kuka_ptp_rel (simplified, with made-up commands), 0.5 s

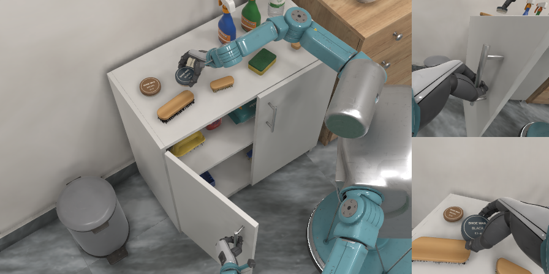R joints 127 34 -90 86 -125 84 -62, 766 -201 893, 43 30 -85, 58 -82 0, 72, tips 15 4 125, 21 90 126, 4 92 126. L joints 64 75 -67 95 -34 50 148, 497 270 646, -39 -69 -61, -87 49 1, 0, tips 14 -46 122, 21 -49 125, 4 -47 123. Torso joints 53. Camera 427 844 2255, 14 -50 -85, -98 -20 -4

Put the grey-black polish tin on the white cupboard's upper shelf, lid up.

R: PTP_REL {A1 0.56, A2 0.51, A3 0.33, A4 9.64, A5 0.28, A6 5.32, A7 6.16}
R: GRIP(56.7)
L: SET_thumb({thumb_x 1.7, thumb_y -0.1, thumb_z 0.8})
